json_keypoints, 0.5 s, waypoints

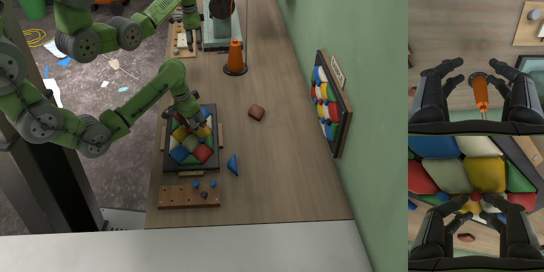R 389 199 833, 16 18 -97, -73 68 1, 25, tips 18 -20 146, 18 20 146, -18 14 144, -18 -14 144. L 328 586 929, 6 8 -99, -17 98 7, 46, tips 18 31 146, 18 -31 147, -18 -31 146, -18 31 146. Base. Camera 643 -774 1704, -17 72 -68, 98 17 -6
{"right": {"points": [369.6, 177.7, 949.2, 404.9, 183.6, 832.5, 372.2, 214.2, 832.7], "thumb": [18.4, -20.3, 146.3], "index": [18.4, 20.4, 146.5], "middle": [-18.4, 13.7, 143.8], "ring": [-18.4, -13.6, 143.9]}, "left": {"points": [321.2, 575.7, 1048.7, 322.2, 618.4, 931.7, 333.7, 553.2, 926.9], "thumb": [18.4, 31.2, 146.3], "index": [18.4, -31.2, 146.7], "middle": [-18.4, -31.1, 146.5], "ring": [-18.4, 31.1, 146.5]}, "base": [0.0, 0.0, 0.000]}

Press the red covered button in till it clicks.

{"right": {"points": [369.8, 176.9, 961.4, 400.0, 187.7, 844.7, 377.7, 208.5, 844.9], "thumb": [18.4, -13.0, 146.2], "index": [18.4, 12.0, 146.5], "middle": [-18.4, 10.4, 146.7], "ring": [-18.4, -10.3, 146.7]}, "left": {"points": [320.3, 577.3, 1048.8, 322.2, 618.2, 931.2, 333.7, 553.0, 927.4], "thumb": [18.4, 30.8, 146.3], "index": [18.4, -31.0, 146.7], "middle": [-18.4, -30.4, 146.1], "ring": [-18.4, 30.6, 146.2]}, "base": [-0.3, -0.4, 0.000]}
